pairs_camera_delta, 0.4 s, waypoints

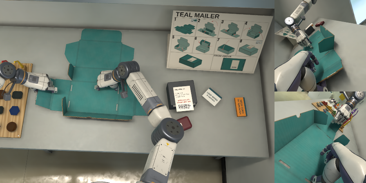R -140 -11 1457, 0 33 94, -100 1 0, 45, tips 15 6 124, 15 89 124, 6 43 74, -10 40 66, -22 39 60. L -410 3 1425, 15 35 92, -99 -1 16, 30, tips 16 -15 108, 16 -78 109, 6 -44 74, -10 -40 66, -21 -39 60. Base. Camera 2201, 0 -34 -94

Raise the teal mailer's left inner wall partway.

R: position x=+3 y=+8 z=+17 rotation rx=-0.6 ry=+0.0 rz=-0.1 grip=-15 thumb thumb_x=+0 thumb_y=+8 thumb_z=+0 index index_x=+0 index_y=-3 index_z=+0 middle middle_x=+0 middle_y=+0 middle_z=+0 ring ring_x=+0 ring_y=+0 ring_z=+0 little little_x=+0 little_y=+0 little_z=+0 | L: position x=+47 y=-11 z=-26 rotation rx=+0.1 ry=-4.6 rz=+1.8 grip=+13 thumb thumb_x=-3 thumb_y=+10 thumb_z=+11 index index_x=-1 index_y=-7 index_z=+10 middle middle_x=+0 middle_y=+0 middle_z=+0 ring ring_x=+0 ring_y=+0 ring_z=+0 little little_x=+0 little_y=+0 little_z=+0
